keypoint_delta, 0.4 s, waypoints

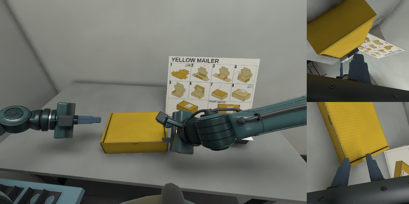R 46 360 274, -36 75 55, 12 -54 83, 34. L -206 343 320, 83 41 37, 6 -74 67, 0. Base. Head 7 39. Camera 478, 0 63 78, 100 0 0

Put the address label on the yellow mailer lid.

R639513490502484534499469523 L534480543478552485481543468 B500500500
